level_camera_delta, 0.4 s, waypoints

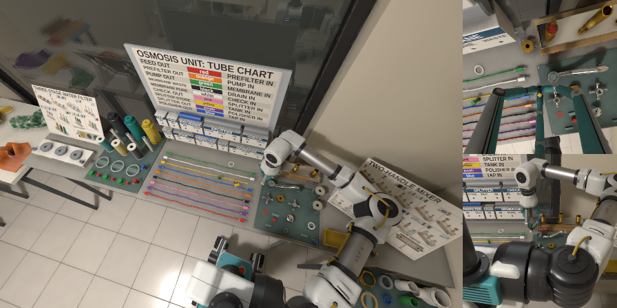R 165 873 371, 0 100 6, 53 5 -85, 6, tips 0 -10 199, 9 4 199, -7 4 199. Base. Camera 972, 0 86 51, 100 0 0

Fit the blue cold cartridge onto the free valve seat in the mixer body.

R567488513501442498494t500511496i487491494m513492495 B500500500
